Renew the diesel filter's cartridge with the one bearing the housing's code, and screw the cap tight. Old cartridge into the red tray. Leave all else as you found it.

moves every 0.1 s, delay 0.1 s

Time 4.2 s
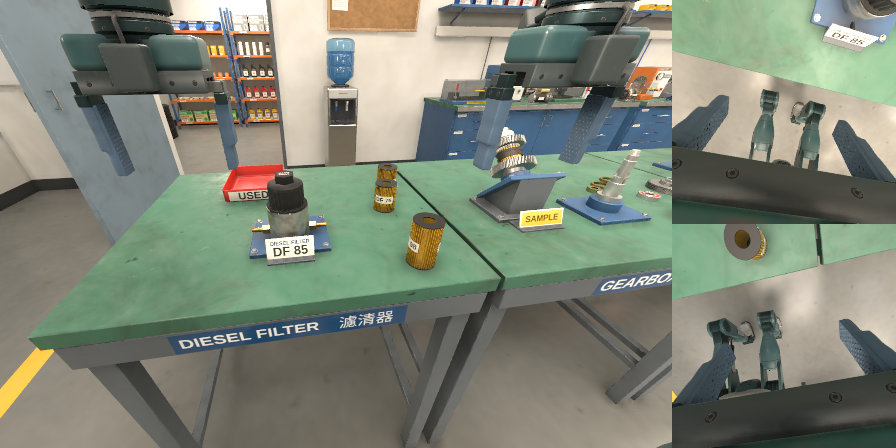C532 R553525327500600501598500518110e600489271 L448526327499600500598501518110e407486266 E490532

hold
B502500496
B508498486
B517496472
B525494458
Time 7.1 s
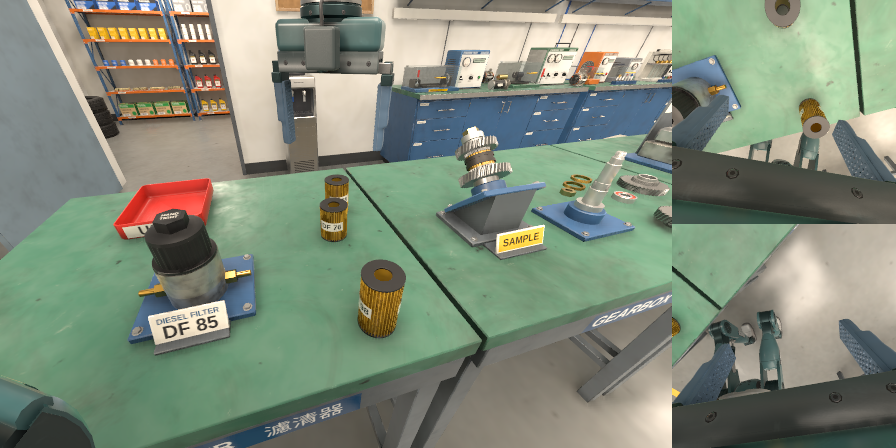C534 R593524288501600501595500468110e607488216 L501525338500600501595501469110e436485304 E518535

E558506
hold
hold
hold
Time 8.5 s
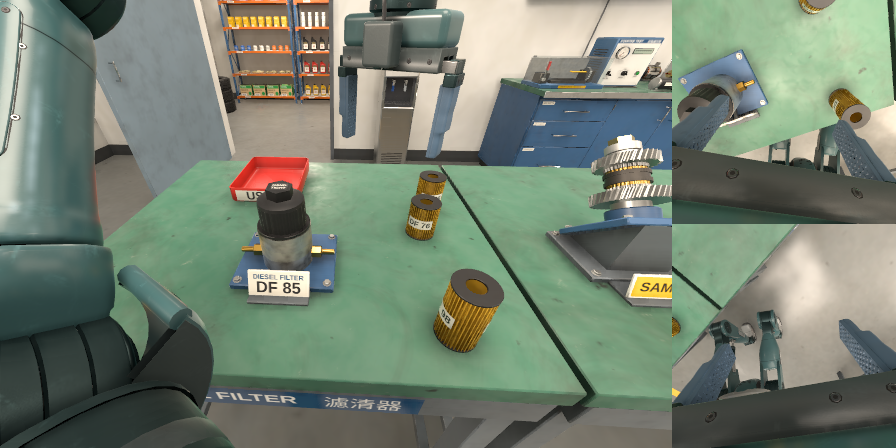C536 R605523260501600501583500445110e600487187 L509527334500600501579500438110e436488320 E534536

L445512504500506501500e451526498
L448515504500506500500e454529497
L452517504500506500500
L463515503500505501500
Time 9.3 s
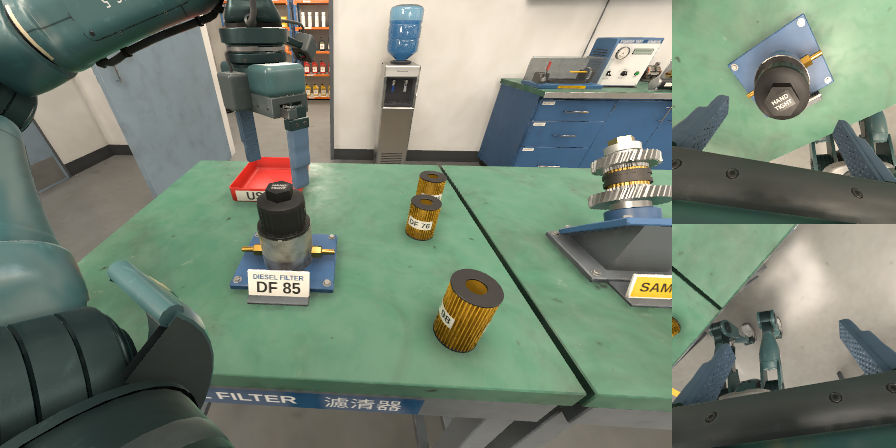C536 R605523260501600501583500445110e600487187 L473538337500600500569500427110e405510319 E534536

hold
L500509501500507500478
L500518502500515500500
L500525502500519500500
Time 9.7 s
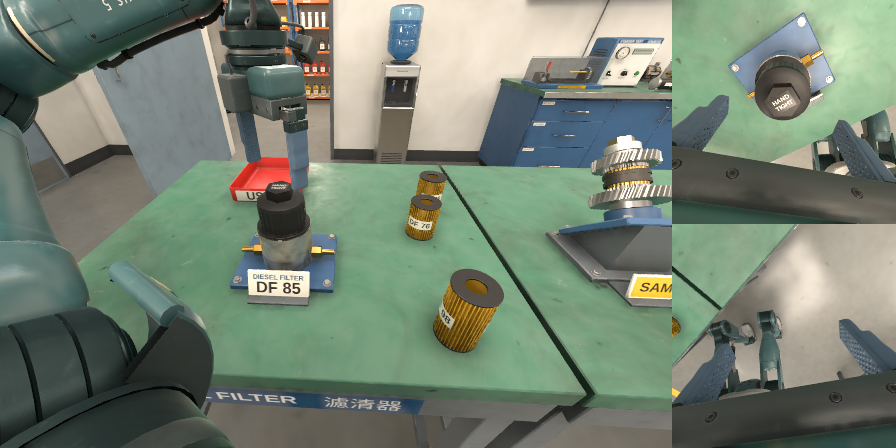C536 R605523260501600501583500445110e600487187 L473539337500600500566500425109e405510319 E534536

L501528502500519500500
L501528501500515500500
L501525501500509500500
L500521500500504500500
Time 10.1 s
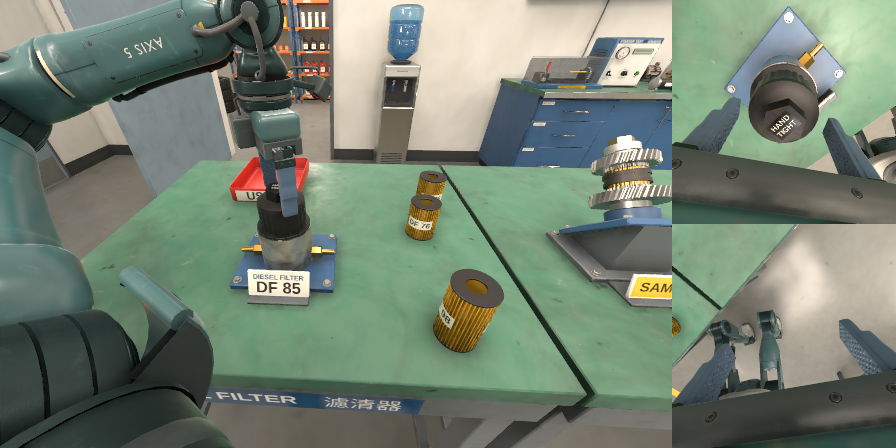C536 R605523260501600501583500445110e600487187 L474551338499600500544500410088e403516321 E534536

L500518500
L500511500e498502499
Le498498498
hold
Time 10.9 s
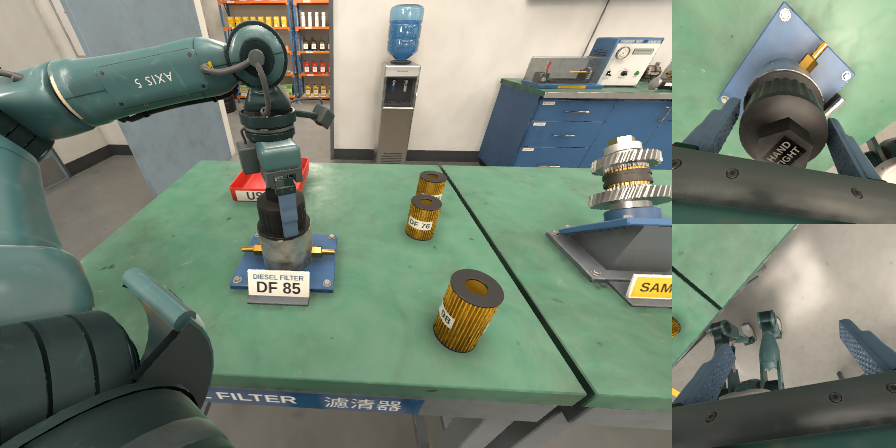C536 R605523260501600501583500445110e600487187 L474558338499600500541500409084e402518321 E534536

hold
hold
hold
L500499499500496500500
L500499500500477500500
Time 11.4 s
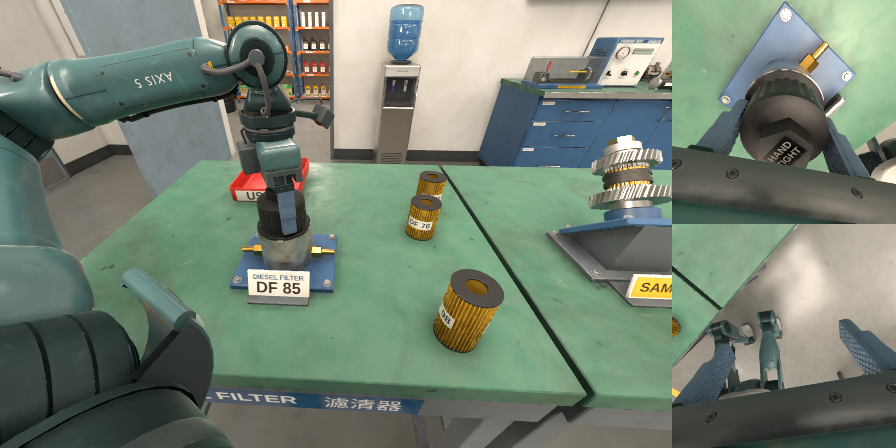C536 R605523260501600501583500445110e600487187 L474558338499600500541500409073e402518321 E534536

L500499500500455500500
L500499500500444500500e499496498
L500499500499443500500
L500499500499443500500
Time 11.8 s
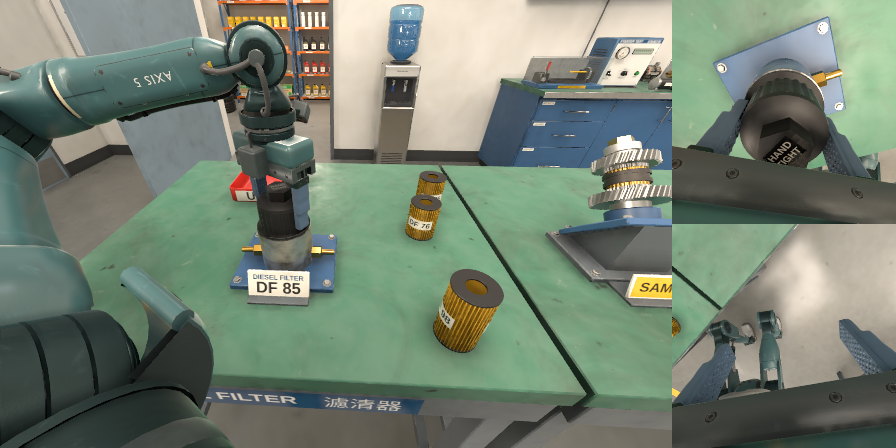C536 R605523260501600501583500445110e600487187 L474558338500600500587500451073e402518321 E534536

L500499500499444500500
L500499500499444500500
L499499500499444500500
L499499500499444500500
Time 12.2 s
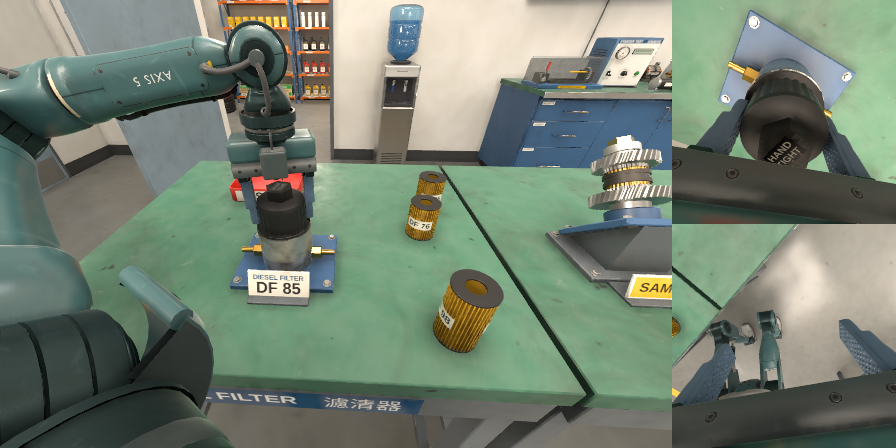C536 R605523260501600501583500445110e600487187 L474558338500600500595500531073e402518321 E534536

L499499500499443500500
L499499500499443500500
L499499500499444500500
L499499500499444500500
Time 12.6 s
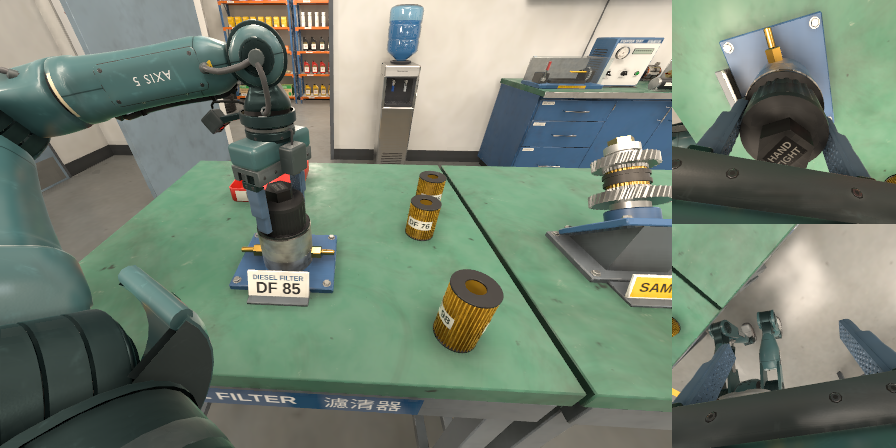C536 R605523260501600501583500445110e600487187 L474558338500600500541500591073e402517320 E534536

L498499499499444500500
L498499499499443500500
L498499499499444500500
L498499499499444500500
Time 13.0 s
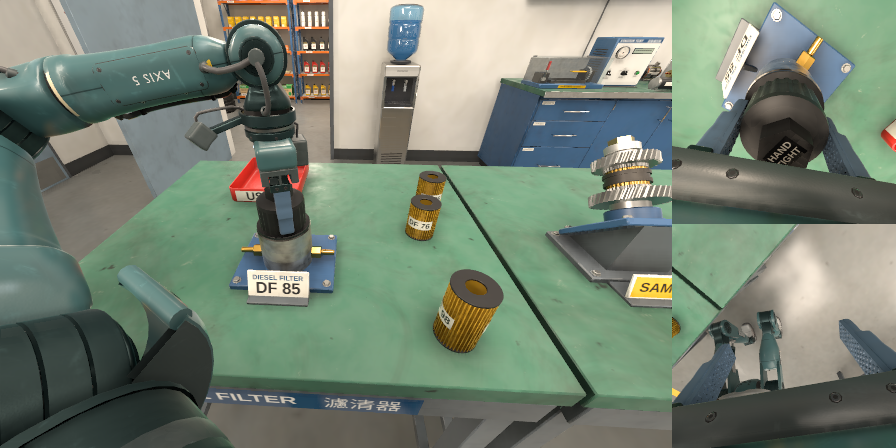C536 R605523260501600501583500445110e600487187 L474558338500600501460499592073e402517320 E534536

L499499499499444500500
L499499498499444500500
L499499498499444500500
L499499498499443500500
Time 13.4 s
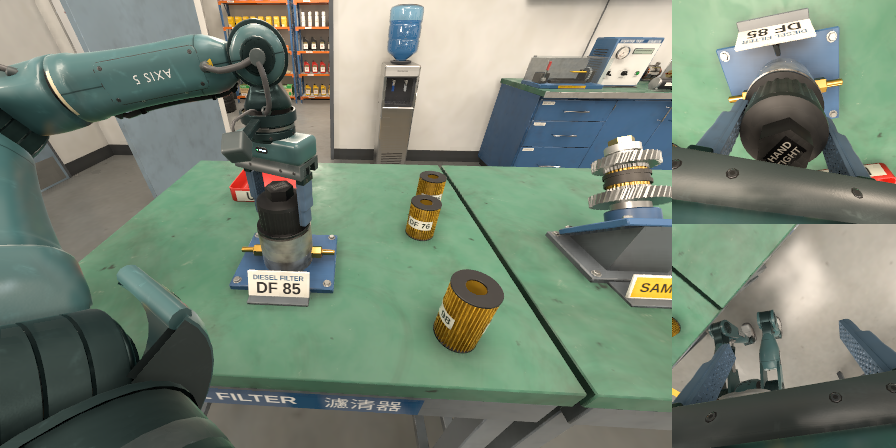C536 R605523260501600501583500445110e600487187 L474558338500600501406499533073e402517320 E534536

L499499498499444500500
L499499498499444499500
L499498498499444499500e500505501
L500498498499444499500
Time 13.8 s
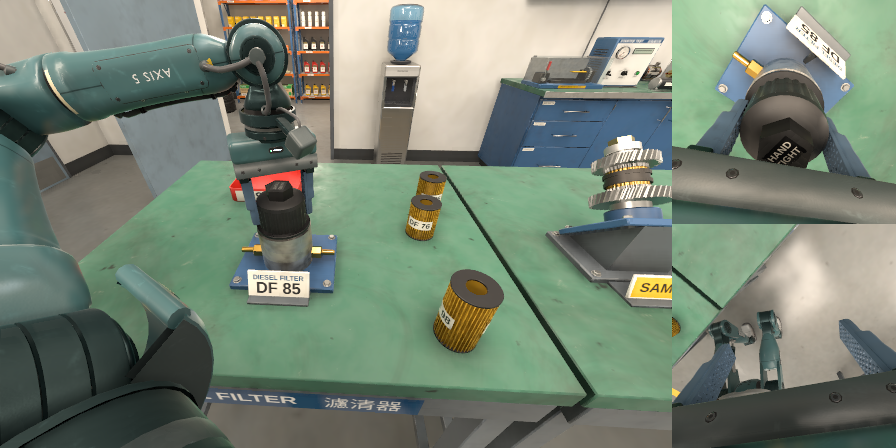C536 R605523260501600501583500445110e600487187 L474558338499600501412500453073e402517320 E534536

L500498498499444499500
L500497498499444499500e499495497
L500497498499447500500
L500497499500467500500
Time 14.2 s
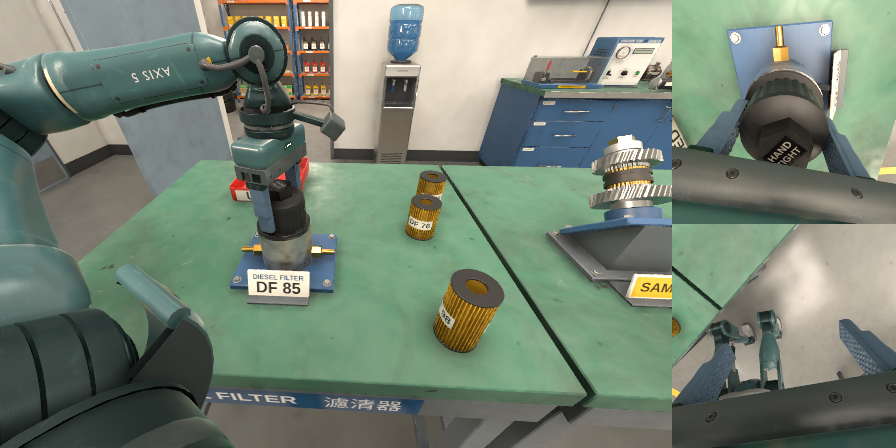C536 R605523260501600500583500445110e600487187 L474558338499600500475500403073e402517320 E534536

L500497499500488500500
hold
hold
L500500499
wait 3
L500500500
hold
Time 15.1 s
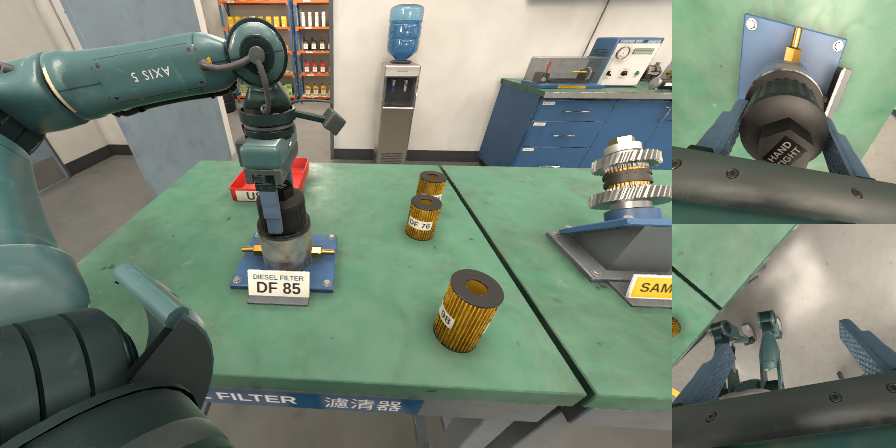C536 R605523260501600501583500445110e600487187 L474558338499600500494500400073e402516320 E534536

hold
hold
L500500500500500500510
L500500500500500500509
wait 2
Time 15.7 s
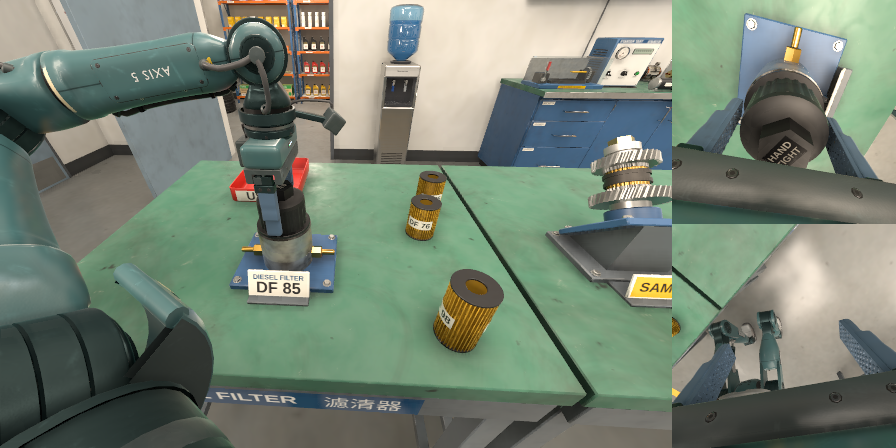C536 R605523260501600501583500445110e600487187 L474558338499600500494500400082e402516320 E534536

hold
L500499499500514500500
L500498499500536499500
L500498499500550499500
L500499500500555500500e500502501
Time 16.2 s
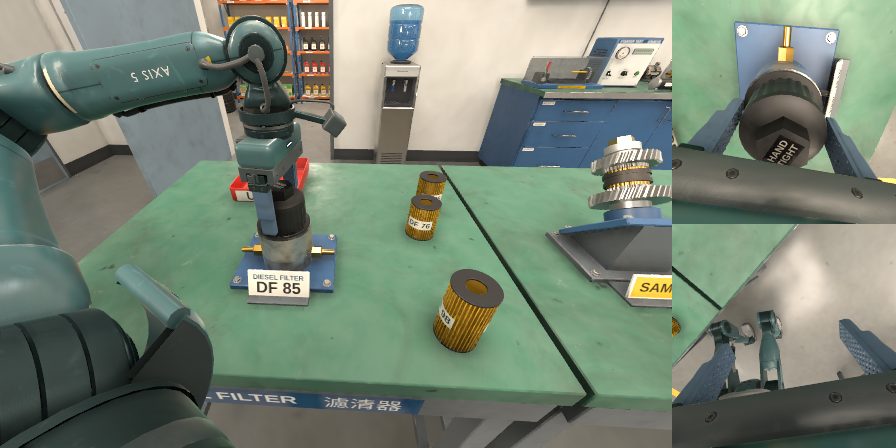C536 R605523260501600501583500445110e600487187 L474557338500600500470500404082e402517320 E534536

L500500500500556500500
L500500500500555500500
L500501500500555500500
L500500500501555500500e500502501
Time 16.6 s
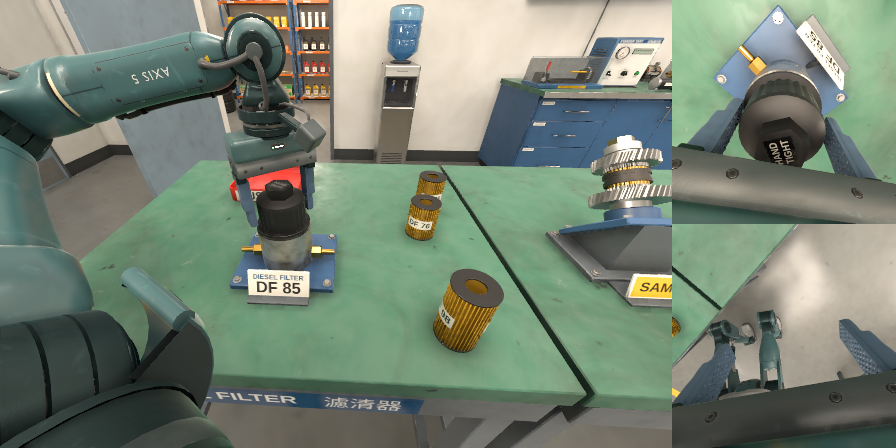C536 R605523260501600501583500445110e600487187 L474557338500600500410500456082e402518321 E534536

L500500500501555499500
L500500500500555499500
L500501500500555500500e499501500
L500500501500555500500
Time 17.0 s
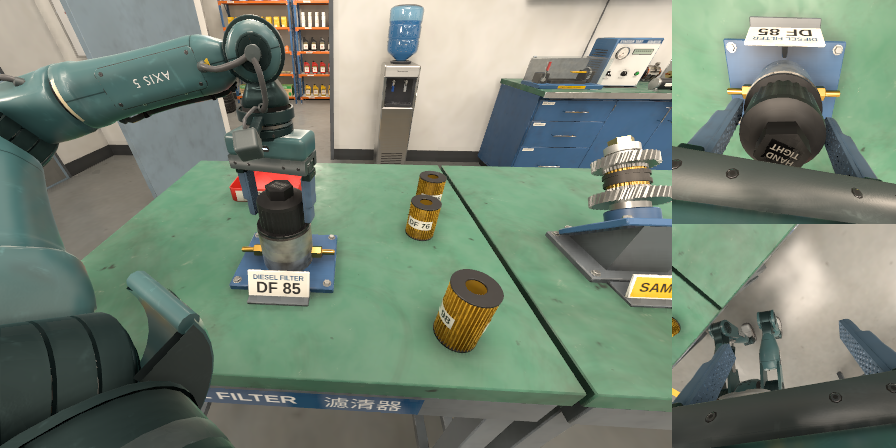C536 R605523260501600501583500445110e600487187 L474557338500600500406500535082e402520322 E534536

L500500500501556500500
L500500500500556500500
L500500500500555500500
L500500500500555499500e498501499
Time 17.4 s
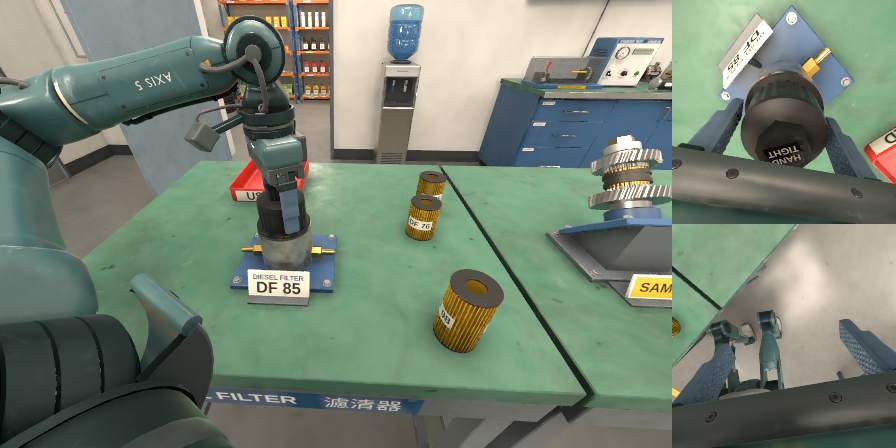C536 R605523260501600501583500445110e600487187 L474557338500600500462500592082e402521322 E534536

L500501500500555499500
L500500500500555500500
L500500500500555500500
L500500500500556500500
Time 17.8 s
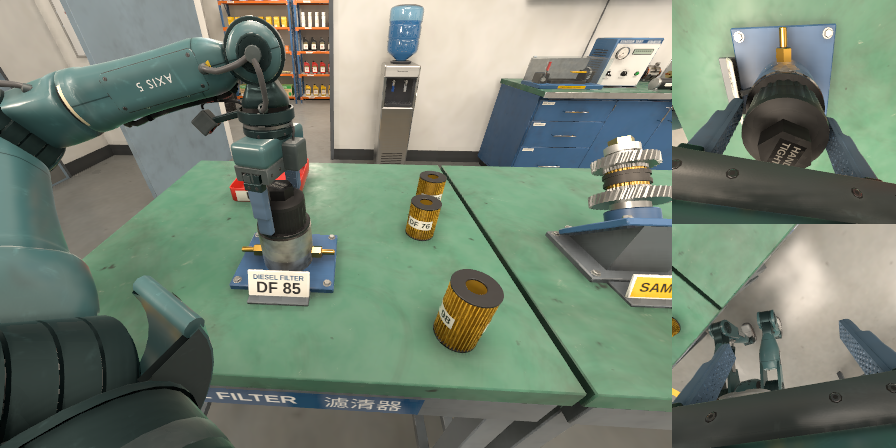C536 R605523260501600501583500445110e600487187 L474557338500600500540500591082e403522323 E534536

L500501500501555500500e500500500
L500500500501555499500
L500500500500541500500
L500500500500519500500
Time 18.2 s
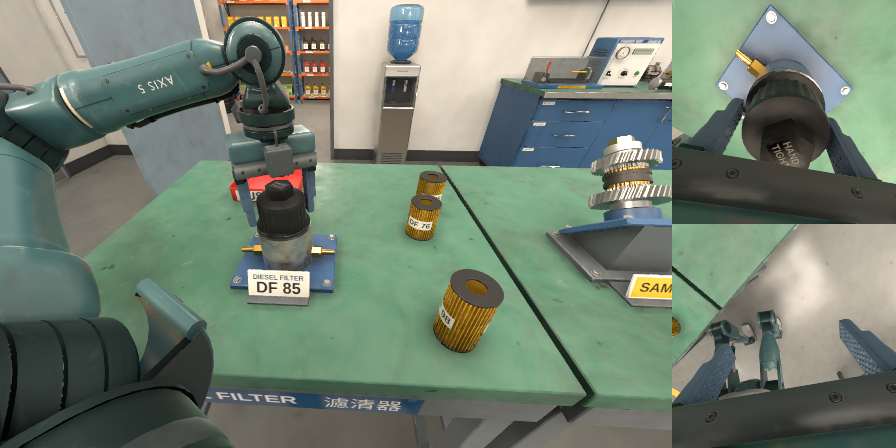C536 R605523260501600501583500445110e600487187 L474557338500600500594500533082e403523323 E534536

hold
hold
L500500500500500500481
hold
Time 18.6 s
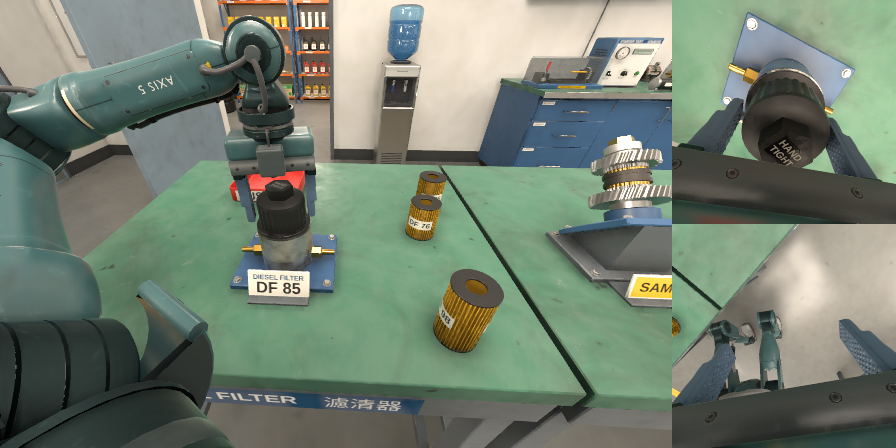C536 R605523260501600501583500445110e600487187 L474557338500600500599500516082e403523323 E534536

hold
hold
hold
L499500500500485500500
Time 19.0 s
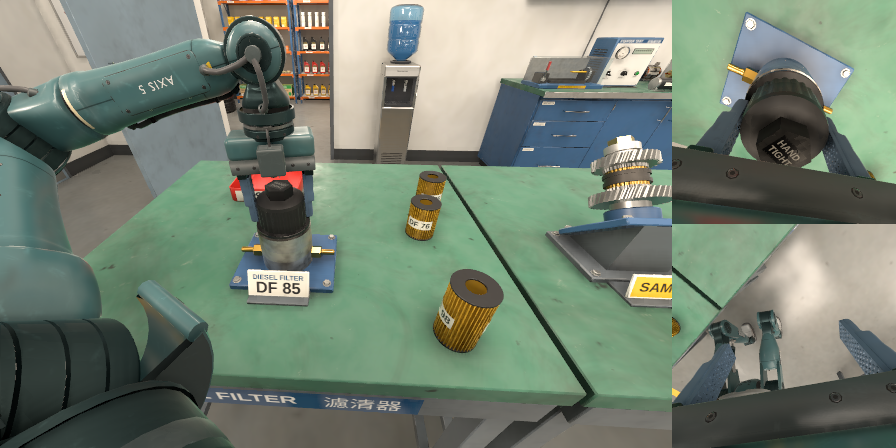C536 R605523260501600501583500445110e600487187 L474557338500600500599500516073e403523323 E534536

L499500500499463500500
L499500500499449500500e499496498
L498500500499445501500
L498500500499444501500
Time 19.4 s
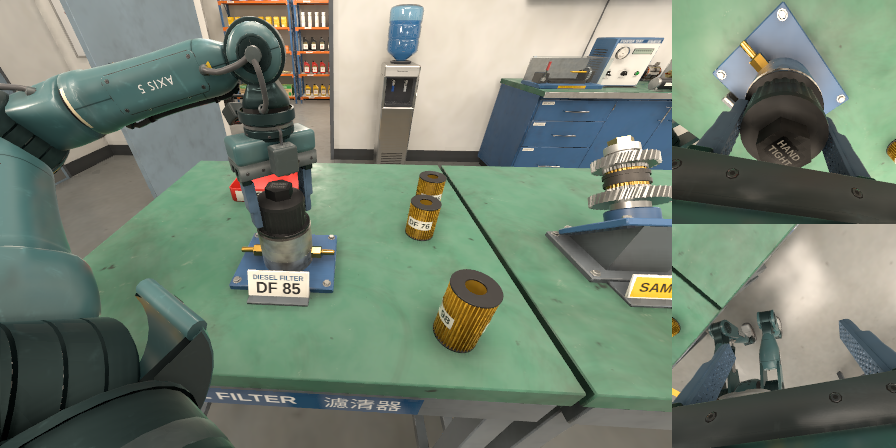C536 R605523260501600501583500445110e600487187 L474558338501600500576499565073e402523323 E534536

L498500499499443501500
L498500499499443500500e499498498
L498500499499444500500
L498500499498444500500
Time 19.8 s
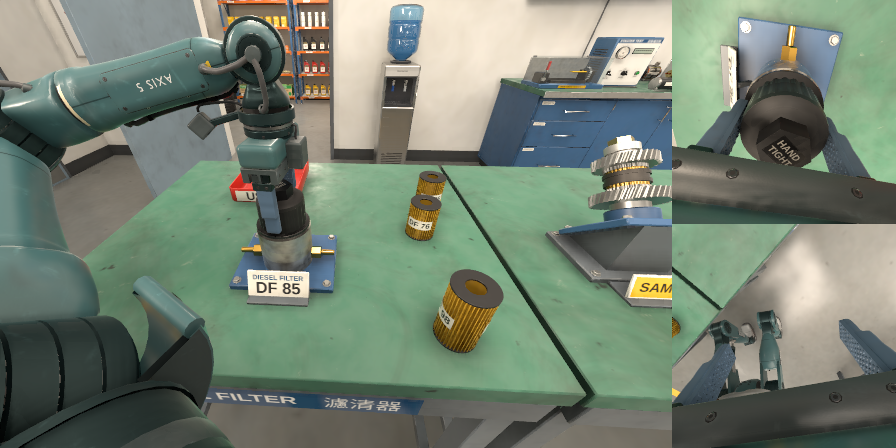C536 R605523260501600501583500445110e600487187 L474557338501600501504499600073e402522322 E534536

L498500499498443500500e499496498
L498500498498443500500
L498500498498444500500
L498500498498444500500
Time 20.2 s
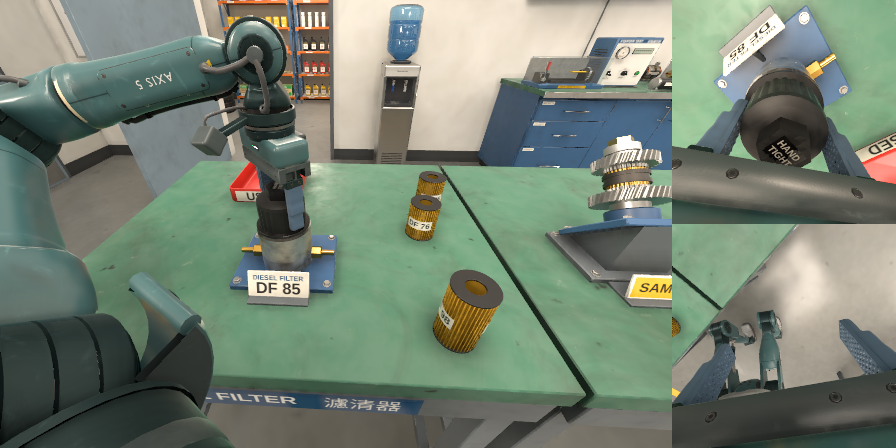C536 R605523260501600501583500445110e600487187 L474557338500600502430499571073e402520322 E534536

L498500498498444499500e498497497
L498500498498444499500
L499500498499444499500
L499500498499443499500
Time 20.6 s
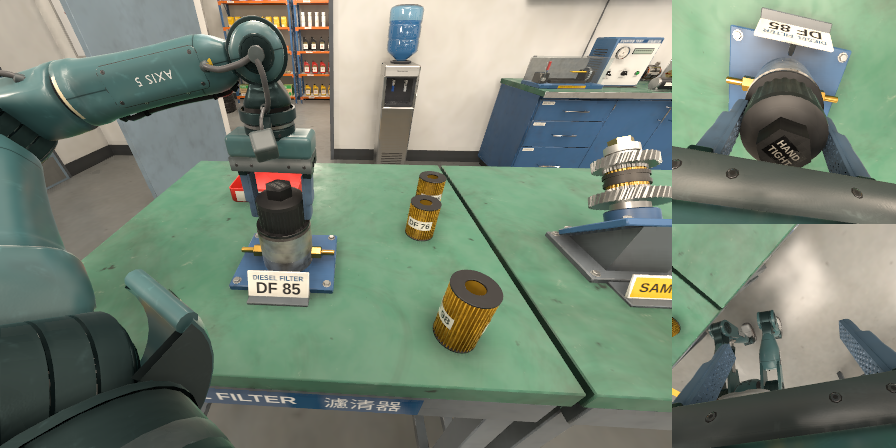C536 R605523260501600501583500445110e600487187 L474557338499600501401499488073e403519321 E534536

L499499498499443499500e498497497
L499499498499444499500
L499499498500444499500
L500498498500444499500e499496497
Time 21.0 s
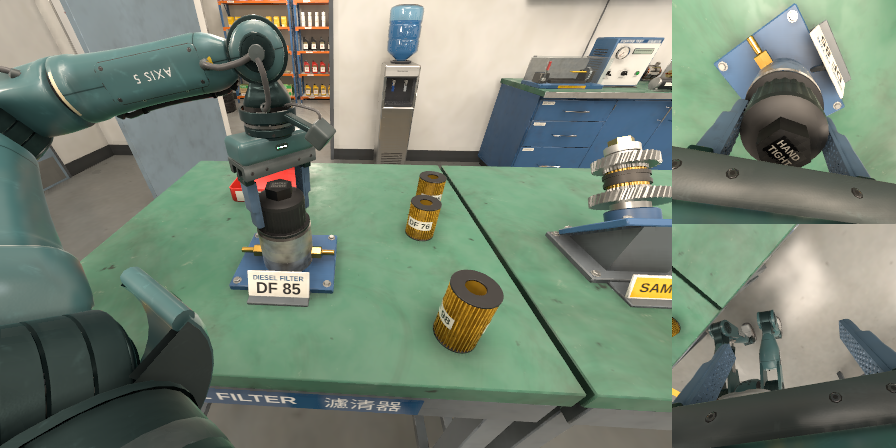C536 R605523260501600501583500445110e600487187 L474557338499600500433500425073e402518321 E534536

L500498498500444499500
L500498498500458500500
L500498499500480500500
hold
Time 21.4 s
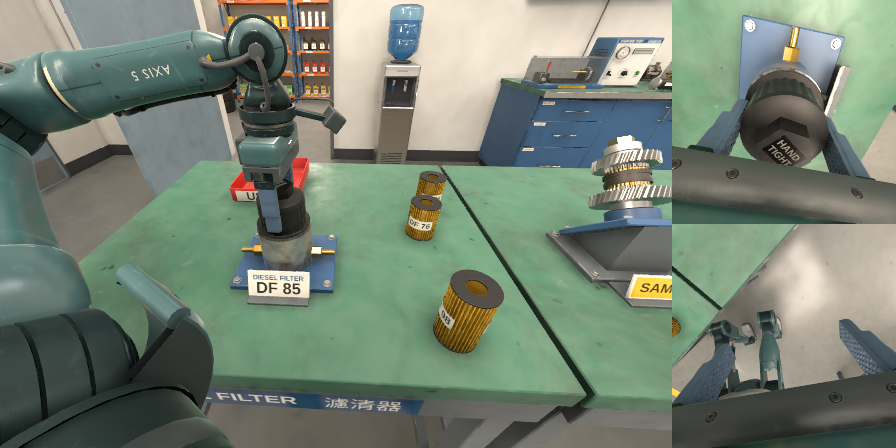C536 R605523260501600500583500445110e600487187 L474557338499600500494500400073e402516320 E534536

hold
L500500500
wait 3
L500500500500500500510
L500500500500500500509
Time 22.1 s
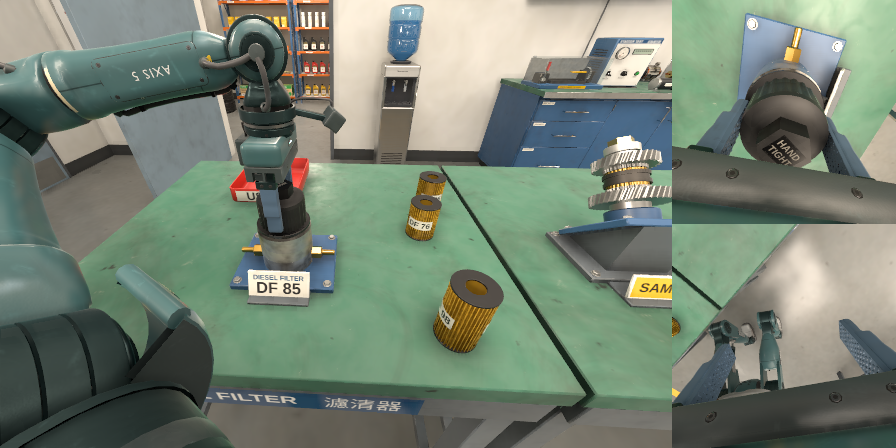C536 R605523260501600501583500445110e600487187 L474557338499600500495500400073e402516320 E534536

hold
hold
L500500500500502500500
L500499499500520499500
L500498499500541499500
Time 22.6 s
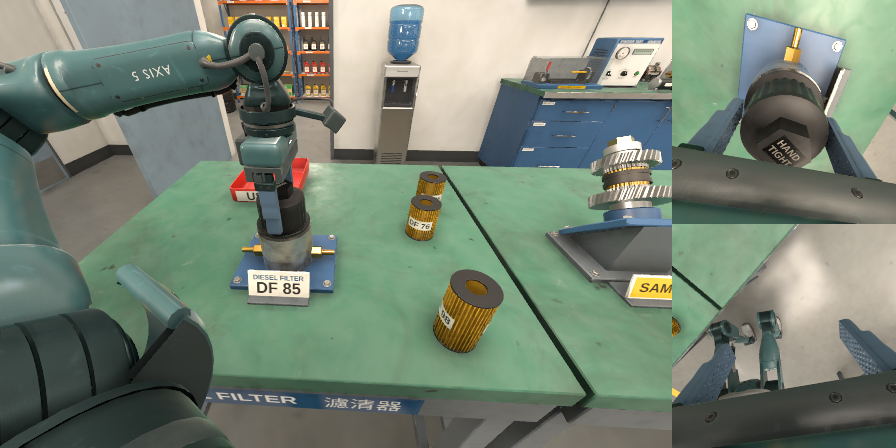C536 R605523260501600501583500445110e600487187 L474557338499600500494500400082e402516320 E534536

L500499499500553500500
L500500500500555500500e500501501
L500501500500555500500
L500500500501555499500
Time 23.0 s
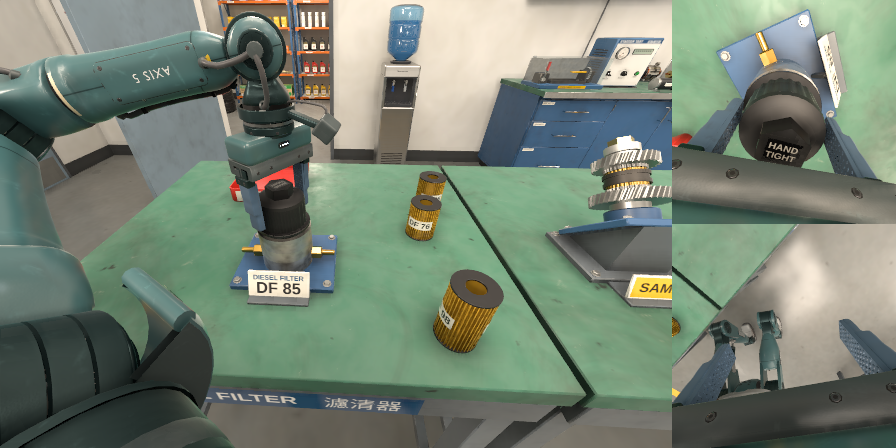C536 R605523260501600501583500445110e600487187 L474557338500600500432500427082e402518321 E534536

L500500500501555500500
L500500500500556500500e500502501
L500500500500556500500
L500500500500555499500
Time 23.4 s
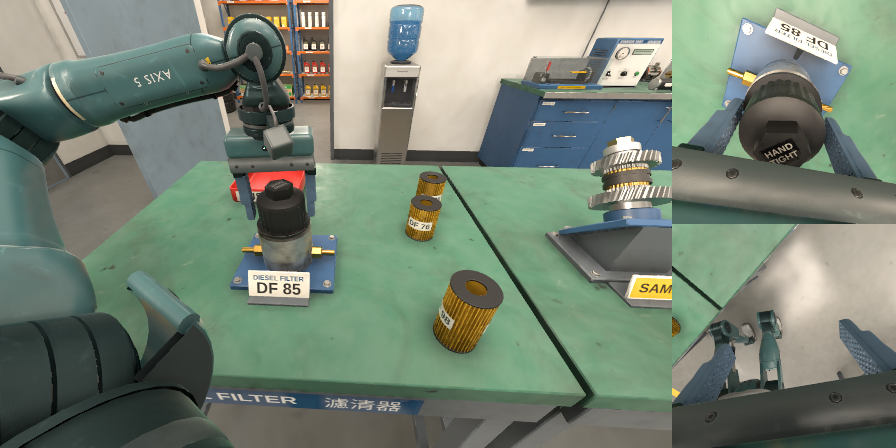C536 R605524260501600501583500445110e600487187 L474557338500600500401500510082e402520322 E534536

L500501500500555499500
L500501501500555500500e500500500
L500500500501555500500
L500499500501555500500
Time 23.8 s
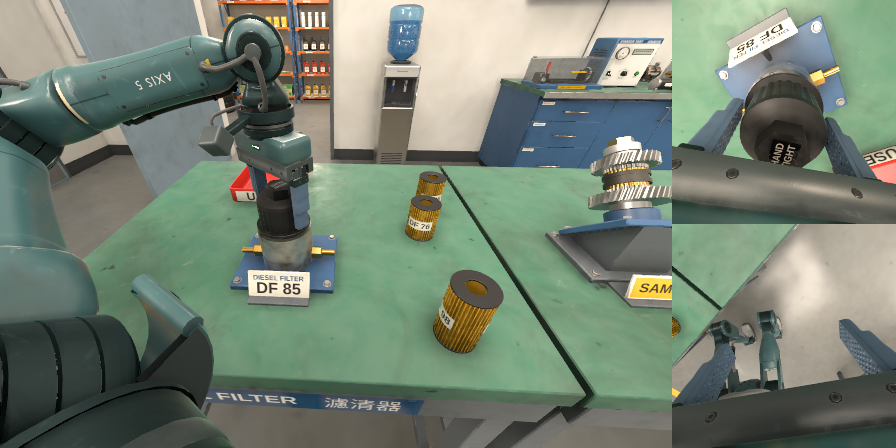C536 R605523260501600501583500445110e600487187 L474557338500600500431500573082e402521322 E534536

L499500500500556500500
L500501500500556500500
L500501500500555499500e500501500
L500500500500555500500
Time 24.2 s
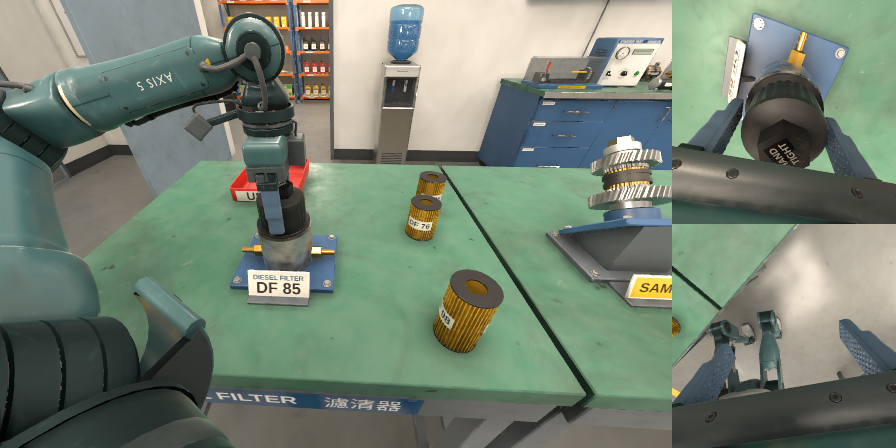C536 R605523260501600501583500445110e600487187 L474557338500600500507500600082e403522323 E534536

L500500500500555500500
L500501500500555500500
L500500500500555499500e500501500
L500500500500553500500
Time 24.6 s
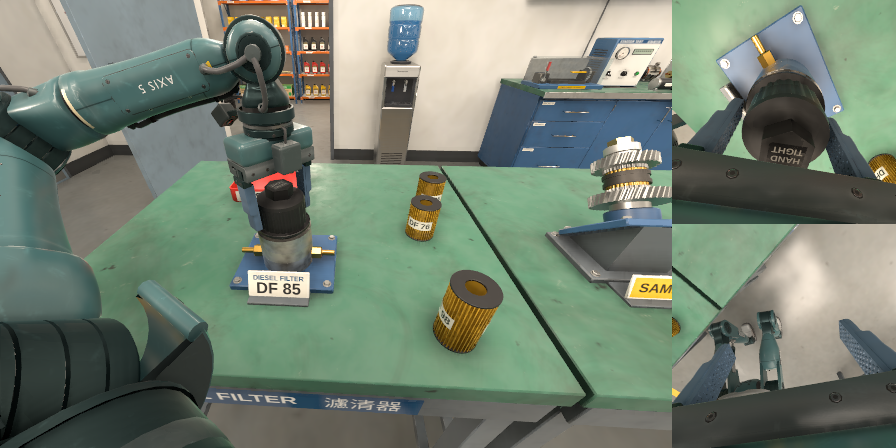C536 R605524260501600501583500445110e600487187 L473557338500600500583500556082e403523323 E534536

L500500500500535500500
L500500500500514500500
hold
hold
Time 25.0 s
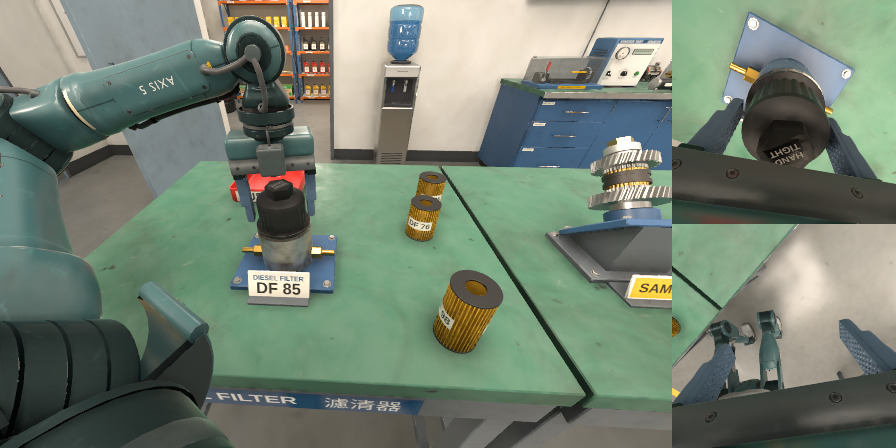C536 R605524260501600501583500445110e600487187 L474557338500600500599500517082e403524323 E534536

L500500500500500500481
hold
hold
hold
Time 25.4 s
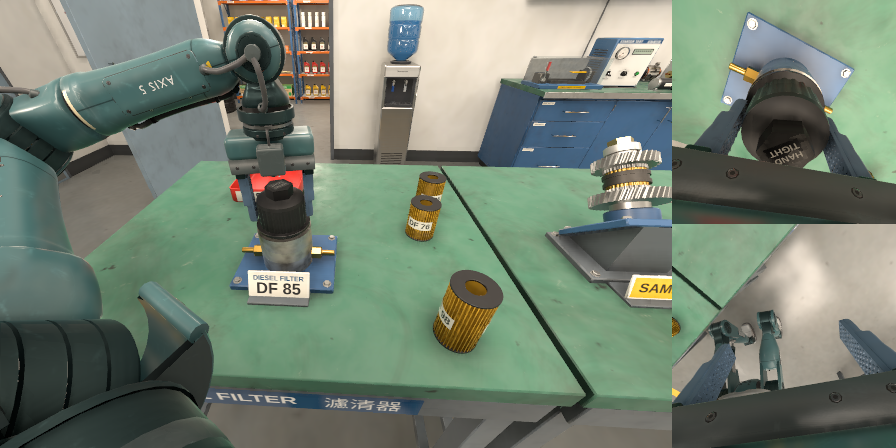C536 R605524260501600501583500445110e600487187 L474557338500600500599500517073e403524323 E534536

L499500500500497500500
L499500500500479500500
L499500500500458501500
L499500500500447501500e498497498
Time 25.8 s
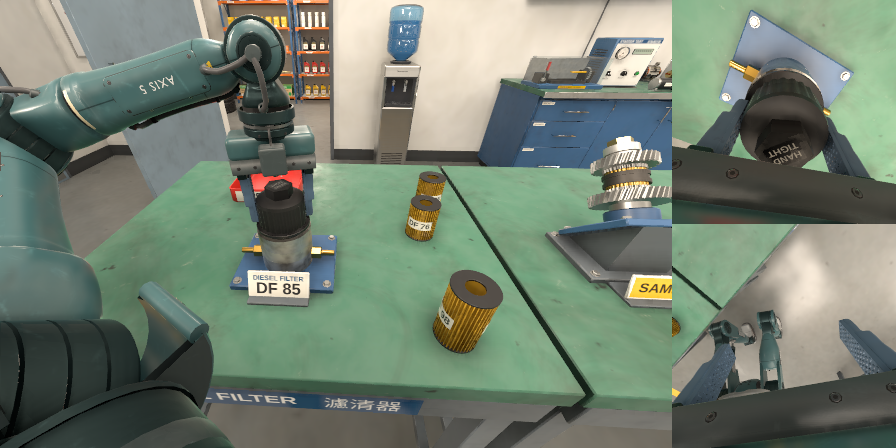C536 R605524260501600501583500445110e600487187 L474557338500600500596500528073e403524323 E534536

L498500500499444501500
L498500499499444501500
L498500499499444501500e500497499
L498500499499444500500
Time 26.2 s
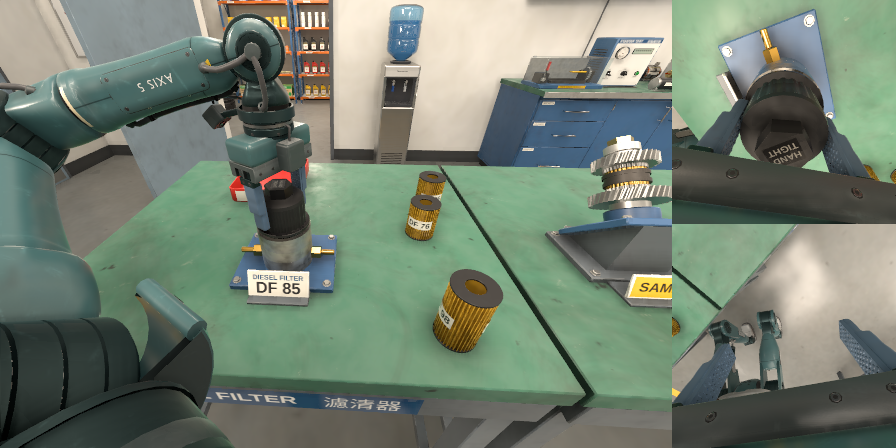C536 R605523260501600501583500445110e600487187 L474557338501600501547499588073e403523323 E534536

L498500499499443500500
L498500499499443500500e500496498
L498500499499444500500
L498500499498444500500
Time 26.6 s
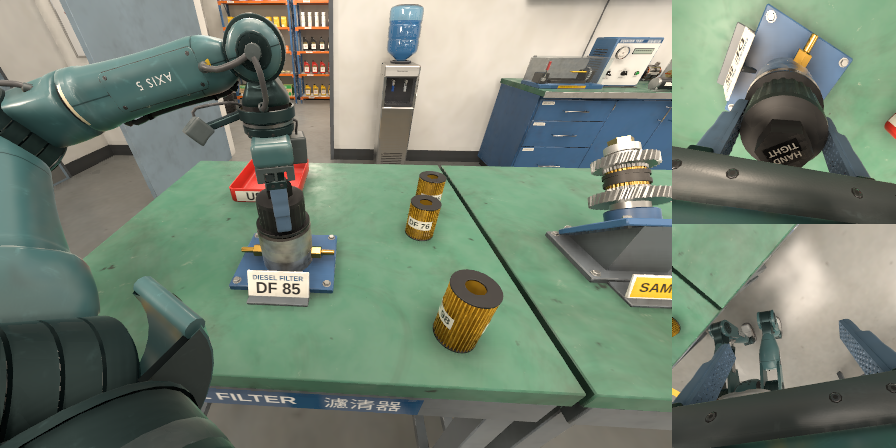C536 R605523260501600501583500445110e600487187 L474557338500600501468499595073e402521322 E534536

L498500498498444500500
L498500498498444500500e498496497
L499500498498443499500
L499500498499443499500
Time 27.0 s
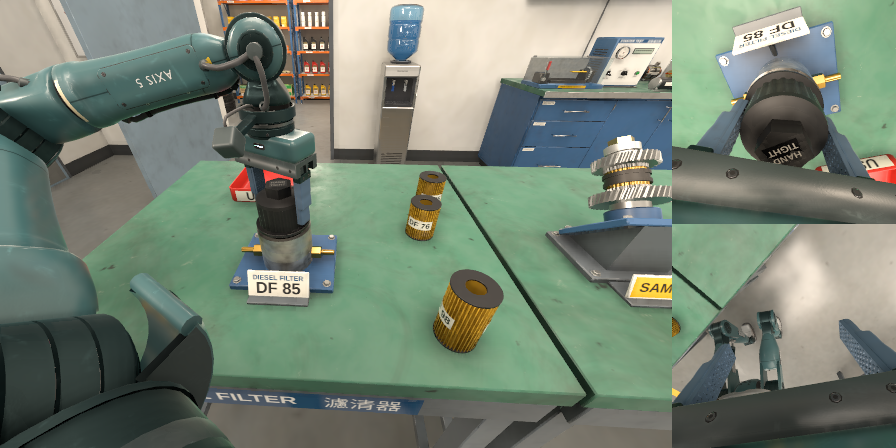C536 R605523260501600501583500445110e600487187 L474557338499600501409499542073e403520322 E534536

L499500498499444499500
L499500498499444499500e498497497
L499499498499444499500
L499499498499444499500
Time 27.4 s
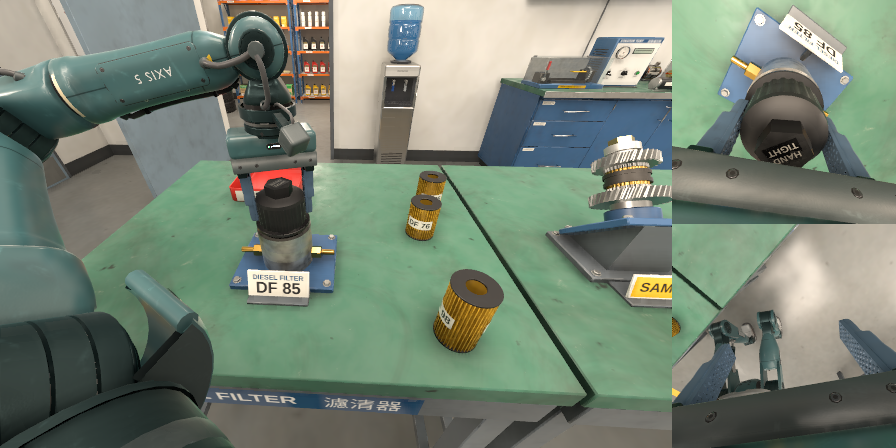C536 R605523260501600501583500445110e600487187 L474556338499600501408499462073e403518321 E534536

L499499498499444499500
L500498498500443499500e498496497
L500498498500446499500
L500498499500464499500
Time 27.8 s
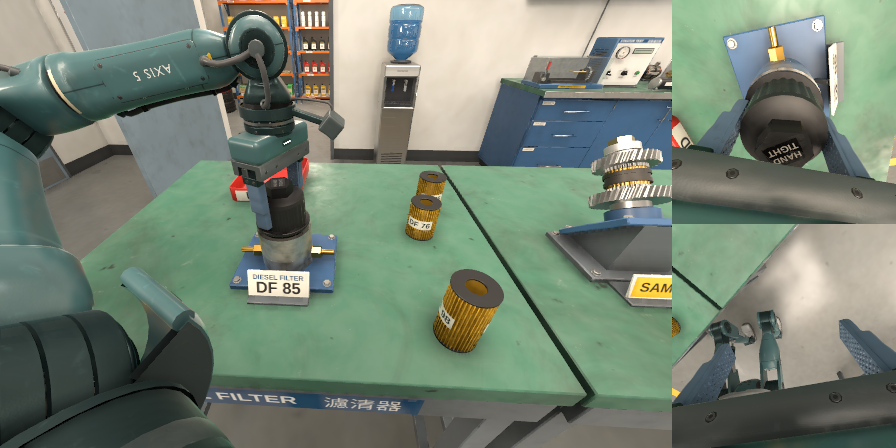C536 R605523260501600500583500445110e600487187 L474556338499600500465500406073e403517321 E534536

hold
L500498499500497499500
hold
L500500500500500500500
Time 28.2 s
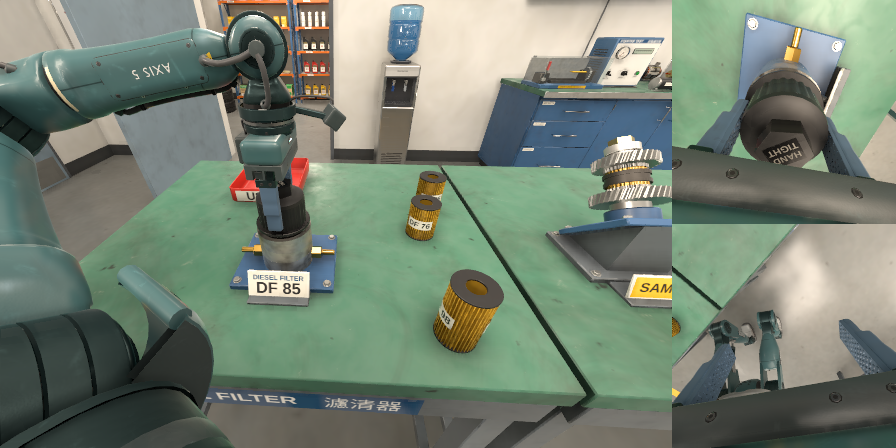C536 R605523260501600501583500445110e600487187 L474556338499600500496500400073e403516320 E534536

hold
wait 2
L500500500500500500510
L500500500500500500509
hold
